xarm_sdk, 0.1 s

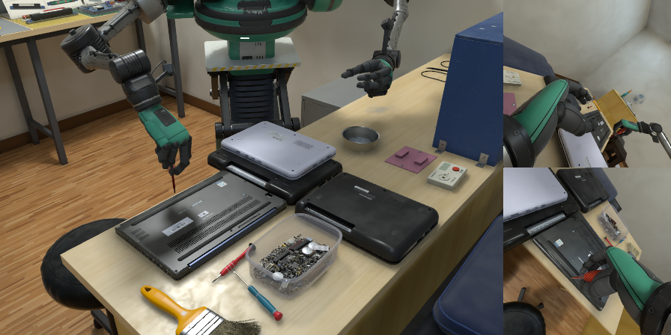R 527 -230 94, -6 -17 -98, 58 79 -17, 10, tips 16 33 124, 24 59 125, 7 56 125, -10 43 56, -22 42 51. L 363 211 207, 37 -93 -2, -93 -36 -3, 42, tips 15 -18 124, 23 -75 126, 6 -75 125, -10 -40 66, -21 -39 60. Base. Camera 1373 -137 584, -85 8 -51, 11 99 -2
right.set_servo_cartesian([527.4, -230.3, 94.2, -170.0, 3.1, 144.3])
right.set_gripper_position(85)
right.move_thumb(16.0, 32.7, 124.2)
right.move_index(24.5, 58.6, 125.2)
right.move_middle(6.7, 56.0, 125.1)
right.move_ring(-9.8, 43.5, 55.8)
right.move_little(-21.6, 42.3, 50.5)
left.set_servo_cartesian([363.0, 211.0, 206.9, -123.3, -87.8, -125.3])
left.set_gripper_position(370)
left.move_thumb(14.5, -18.1, 124.5)
left.move_index(23.2, -74.8, 125.6)
left.move_middle(5.9, -74.9, 125.4)
left.move_ring(-10.2, -40.4, 66.1)
left.move_little(-21.4, -38.8, 59.6)
base.move(0.0, 0.0, 0.0)

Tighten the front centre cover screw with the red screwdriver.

right.set_servo_cartesian([528.4, -229.2, 94.9, -170.7, 2.9, 171.3])
right.set_gripper_position(5)
right.move_thumb(17.7, 48.7, 119.1)
right.move_index(21.8, 49.0, 122.1)
right.move_middle(5.9, 51.4, 123.0)
right.move_ring(-9.9, 43.6, 55.7)
right.move_little(-21.2, 42.4, 50.5)
left.set_servo_cartesian([363.2, 211.3, 206.7, -123.2, -87.8, -125.4])
left.set_gripper_position(372)
left.move_thumb(14.6, -18.2, 124.5)
left.move_index(23.2, -74.9, 125.5)
left.move_middle(5.9, -75.0, 125.4)
left.move_ring(-10.2, -40.5, 65.6)
left.move_little(-21.1, -38.8, 59.6)
